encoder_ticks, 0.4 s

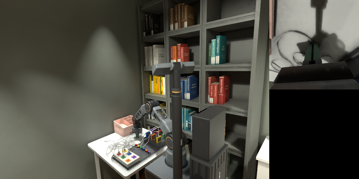R joints 12 48 83 0 49 40, 581 -113 12, 0 0 -100, -79 -61 0, 3. Torso joints 400. Base. Camera -495 832 762, 74 -65 -18, -67 -74 -6
2187,2596,2995,2048,2602,2502,3,400,0,0,2048

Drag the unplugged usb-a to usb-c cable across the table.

2217,2598,2962,2048,2634,2471,2,400,0,0,2048
